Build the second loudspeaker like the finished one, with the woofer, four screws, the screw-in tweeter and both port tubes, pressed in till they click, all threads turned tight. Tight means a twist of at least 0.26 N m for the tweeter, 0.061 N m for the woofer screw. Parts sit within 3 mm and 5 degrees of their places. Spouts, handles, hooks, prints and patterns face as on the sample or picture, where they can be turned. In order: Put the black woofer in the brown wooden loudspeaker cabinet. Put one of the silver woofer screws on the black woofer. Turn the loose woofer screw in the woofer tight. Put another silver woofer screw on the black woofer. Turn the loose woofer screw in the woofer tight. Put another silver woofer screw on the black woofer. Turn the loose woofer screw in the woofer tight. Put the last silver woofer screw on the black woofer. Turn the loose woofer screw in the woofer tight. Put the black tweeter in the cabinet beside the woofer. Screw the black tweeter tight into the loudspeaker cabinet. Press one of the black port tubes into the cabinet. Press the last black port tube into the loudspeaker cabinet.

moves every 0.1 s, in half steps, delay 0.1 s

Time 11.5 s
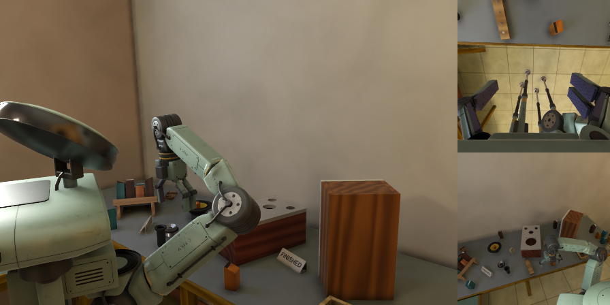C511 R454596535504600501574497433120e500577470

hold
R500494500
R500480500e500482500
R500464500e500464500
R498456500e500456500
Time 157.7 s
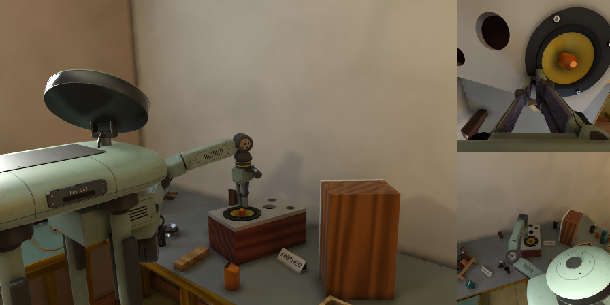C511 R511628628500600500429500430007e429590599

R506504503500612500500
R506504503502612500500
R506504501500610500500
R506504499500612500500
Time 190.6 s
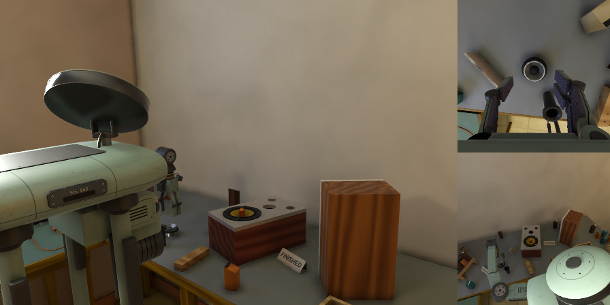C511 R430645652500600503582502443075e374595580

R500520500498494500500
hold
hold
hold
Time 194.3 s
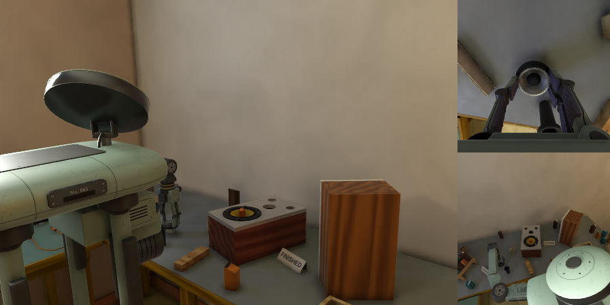C511 R430653652500600500588500452054e374599581

R502394500510470500500
R506394501511466498500
R514398498511464496500
R536404494513460494500
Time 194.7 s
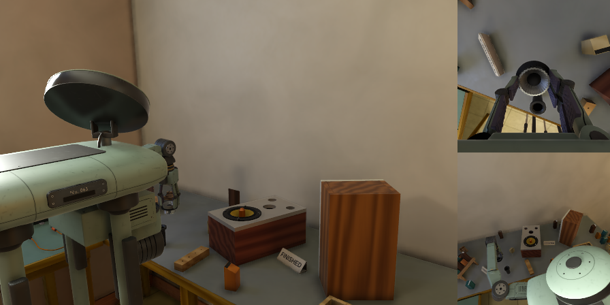C511 R431631652500600508596502472054e375587578

R559420488511460494500e524468502
R580444483510458491500e530490517
R593468479508456489500e533490520
R599488478504456487500
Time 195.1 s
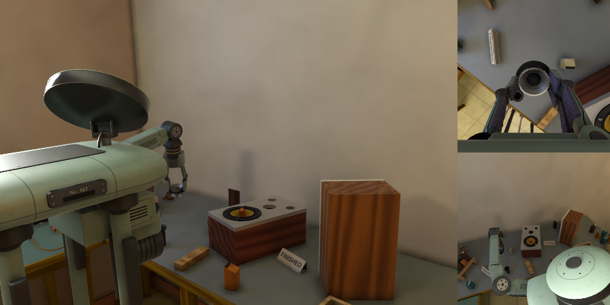C511 R443613649502599517600498503054e381579578

R605496477503454484500
R605500477501452484500e549508533
R603500477496452485500e557512536
R601500477494452487500e562498529
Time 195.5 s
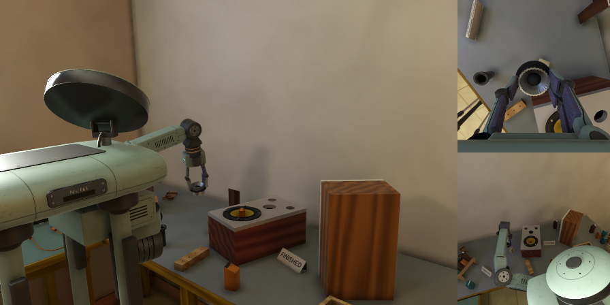C511 R465612644505598520592487537054e390578584

R606498475492452486500
R606500475490454490500
R605500477487454492500
R606500475487456494500
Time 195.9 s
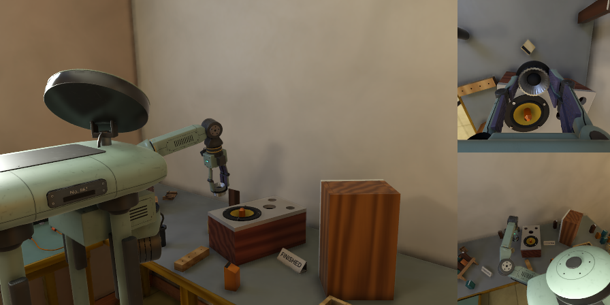C511 R488612639507598516572484567054e406576590

R601498477489458496500
R599498476488460500500
R604500475487462502500
R604500475489466502500
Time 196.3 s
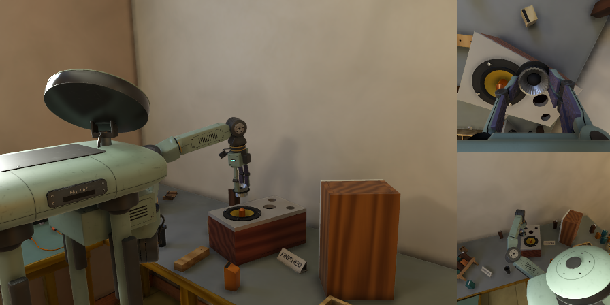C511 R511612634505600508546491588054e429574592

R599502476491470503500
R582520482493474503500
R561538486495480503500
R532538493498488502500
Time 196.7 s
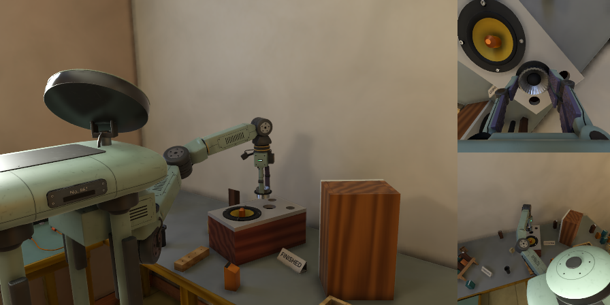C511 R532614629501600501524499597054e453576590

R511530498
R500518500
hold
R500498500
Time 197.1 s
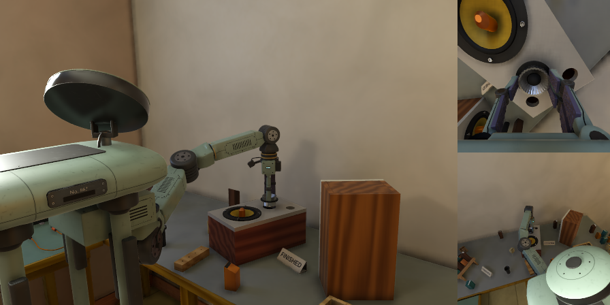C511 R536621628500600500518500598054e456579590

hold
R500500500
R500506500
R500512500
R500516500
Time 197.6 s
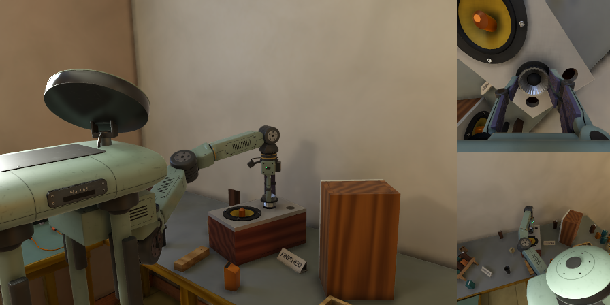C511 R536621628500600500519500598054e456580591

R498516502
R498514502
R500514500
R500514500
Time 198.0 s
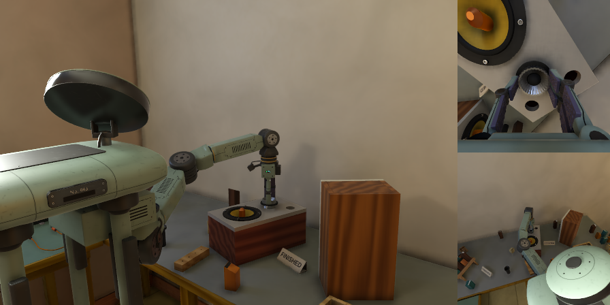C511 R536624628500600500519500598054e455581592

R500510500
hold
hold
R500502500500542500500
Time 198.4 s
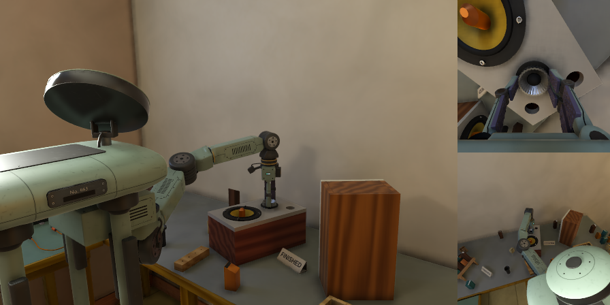C511 R536626628500600500519500598054e455582592

R500502500500586500500
R500500500500600500500
R500500500500604500500
R502500500500600500500
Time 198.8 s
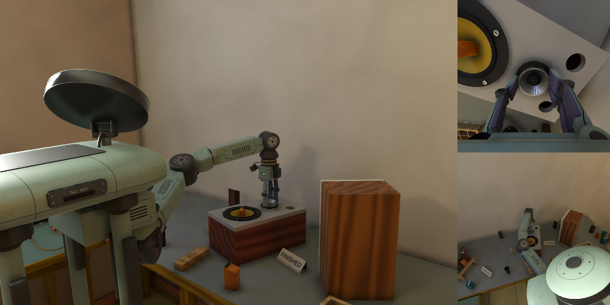C511 R536627628500600500565500576054e455583593

R502500500500602500500
R502500500500604500500
R502500500500602500500
R502500500500600500500
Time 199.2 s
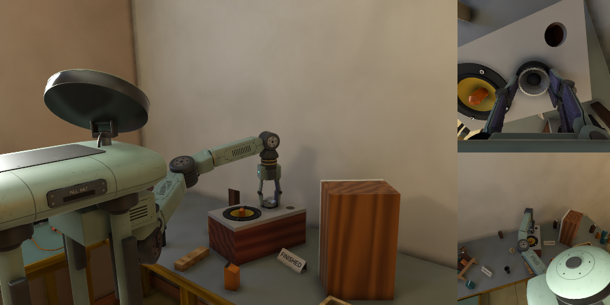C511 R536627628500600500600500509054e455585593

R502500500500602500500
R502500500500604500500
R502500500500604500500
R502500500500602500500
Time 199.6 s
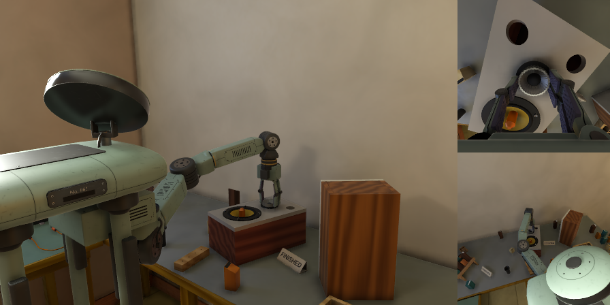C511 R536627628500600500578500437054e456587594

R502500500500602500500
R500500500500602500500
R500500498500602500500
R500500498500604500500
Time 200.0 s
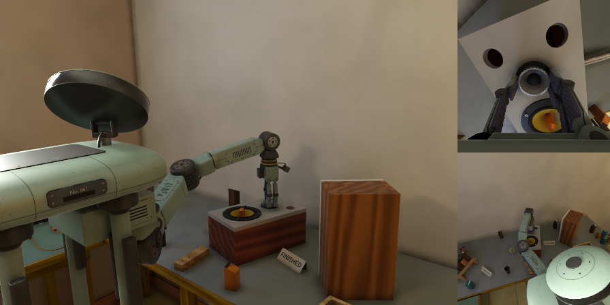C511 R536627628500600500512500401054e456588594

R500500498500602500500
R500500500500604500500
R500500500500604500500
R500500500500604500500
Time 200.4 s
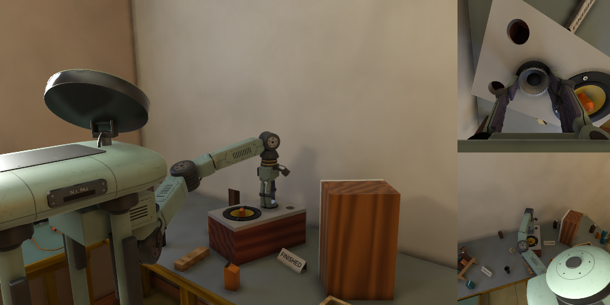C511 R536627628500600500439500421054e456590595

R500500500500602500500
R500500500500602500500
R500500500500604500500
R500500500500604500500
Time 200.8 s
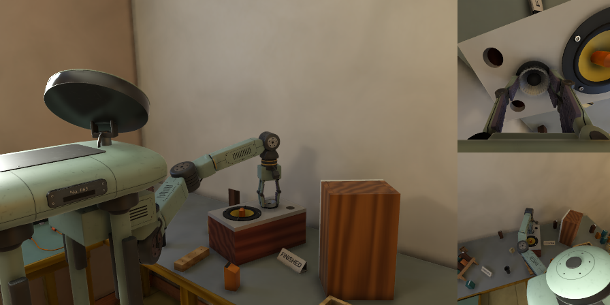C511 R536627628500600500401500486054e456591595

R500500500500602500500
R500500500500604500500
R500500500500594500510
R500500500500560500508
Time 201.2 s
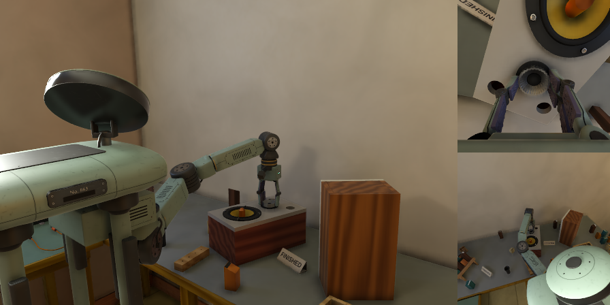C511 R536627628500600500419500559054e456592595

R500500500500520500500
hold
R500500500500492500500
R500500500500456500500
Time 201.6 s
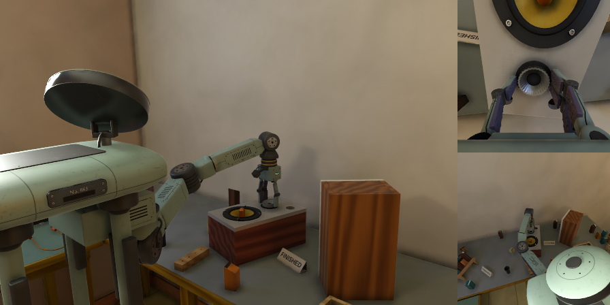C511 R536627628500600500438500579062e456592595

R500500500500416500500
R500500500500398500500
R500500500500392500500
R500500500500392500500e502502500
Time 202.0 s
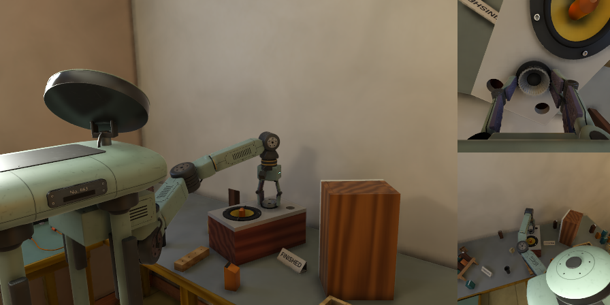C511 R536627628500600500407500537062e456591595

R500500500500394500500
R500500500500394500500
R500500500500394500500
R500500500500394500500
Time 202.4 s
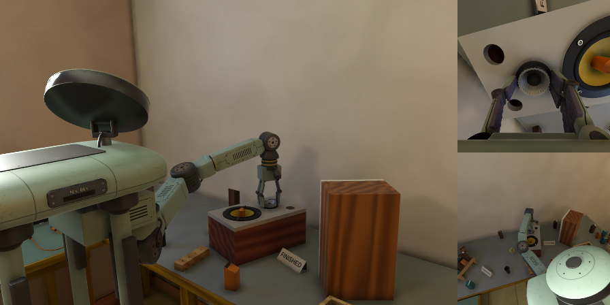C511 R536627628500600500409500459062e456591595

R500500500500394500500
R500500500500394500500
R500500500500396498500
R500500500500394498500
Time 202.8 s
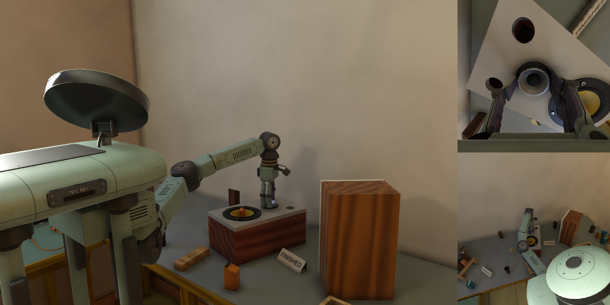C511 R536627628499600500466500406062e456590594

R500500500500394500500
R500500500500396500500
R500500500500396500500
R500500500500394500500
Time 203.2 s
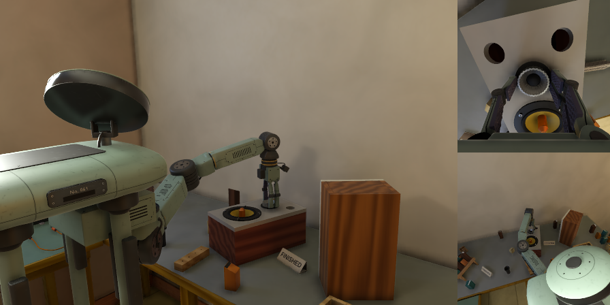C511 R536627628500600500544500410062e456588594

R500500500500402500500
R500500500500438500500
R500500500500478500500
hold
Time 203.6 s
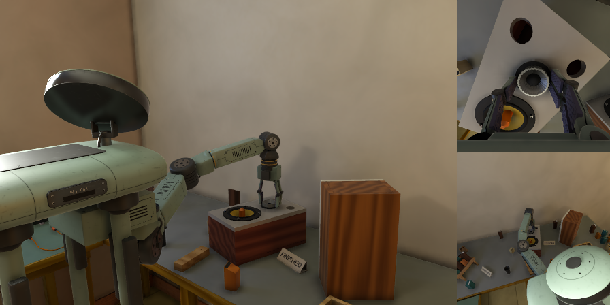C511 R536627628500600500590500456062e456587594

R500500500500500500460
R500500500500500500460
R498500500500500500460
R500500500500500500460
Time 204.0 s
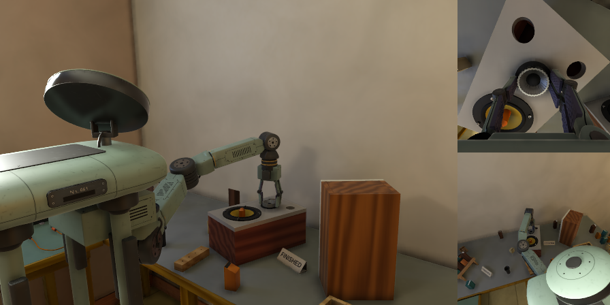C511 R536627628500600500591500458057e456587594

R500500500500500500490
R500500500500500500490
R500500500500500500490
hold
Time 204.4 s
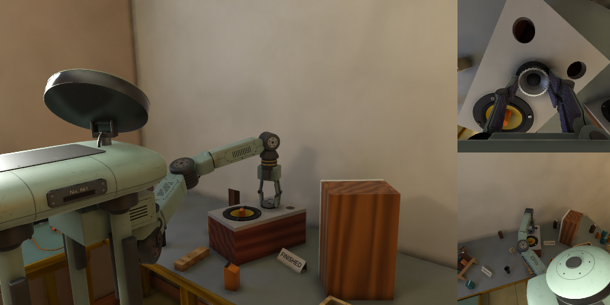C511 R536627628500600500591500458054e456587594

hold
hold
R500500500500546500500
R500500500500590500500
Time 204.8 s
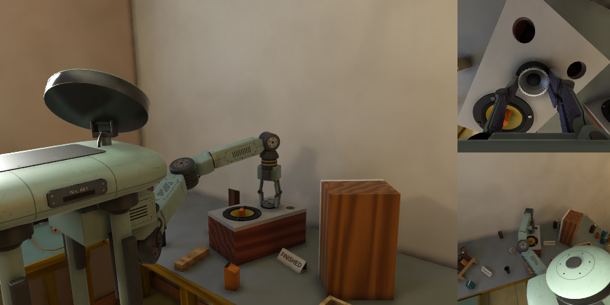C511 R536627628500600500591500458054e455587594

R500500500500604500500
R500500500500606500500
R500500500500608500500
R500500500500606500500
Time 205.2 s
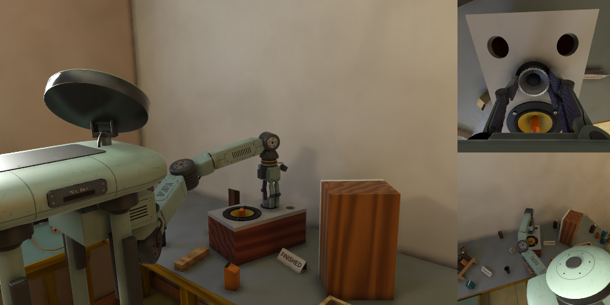C511 R536627628500600500539500408054e456588594

R500500500500604500500
R500500500500604500500
R500500500500604502500
R500500500500606502500
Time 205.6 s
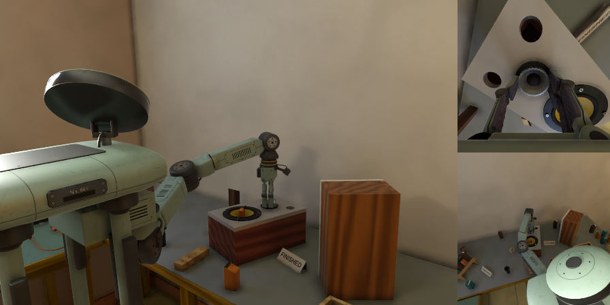C511 R536627628500600500461500408054e456590595

R500500500500608500500
R500500500500608500500
R500500500500606500500
R500500500500604500500
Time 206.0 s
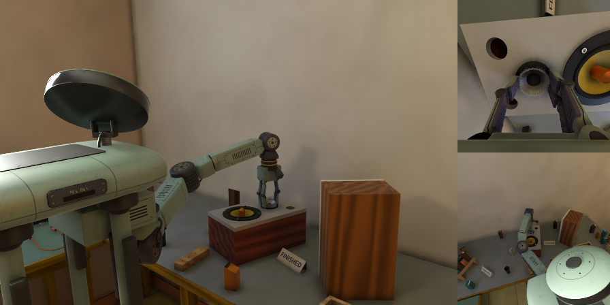C511 R536627628500600500407500464054e456591595

R500500500500604500500
R500500500500608500500
R500500500500606500500
R500500500500598500510
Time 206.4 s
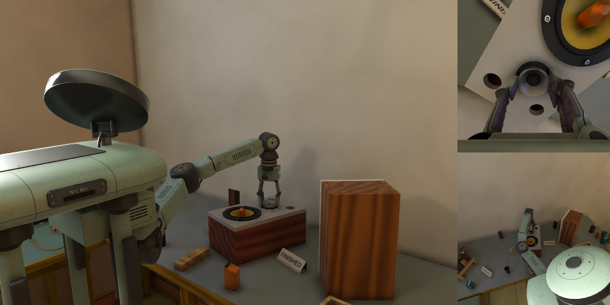C511 R536628628500600500409500542054e456592595

R500500500500560500509
R500500500500522500500
hold
R500500500500492500500
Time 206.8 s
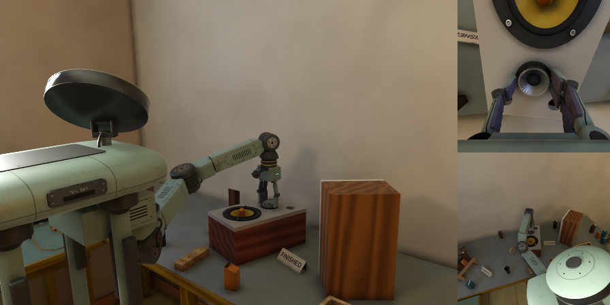C511 R536628628500600500439500579063e456592595

R500500500500452500500
R500500500500412500500
R500500500500396500500
R500500500500392500500
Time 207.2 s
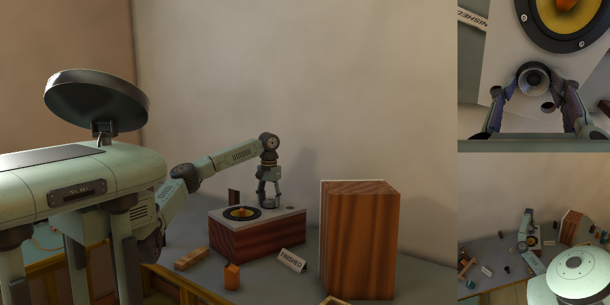C511 R536628628500600500416500554063e456592595

R500500500500392500500e502502500
R500500500500392500500
R500500500500392500500
R500500500500392500500
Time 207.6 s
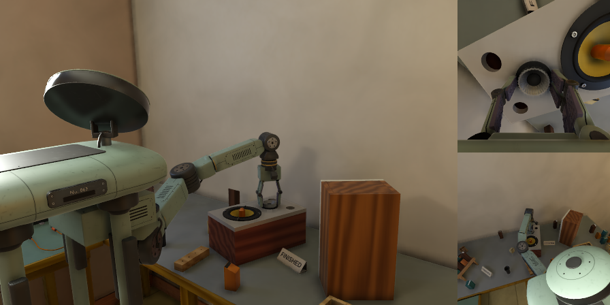C511 R536628628500600500403500475063e456592595

R500500500500390500500
R500500500500390500500
R500500500500390500500
R500500500500392500500
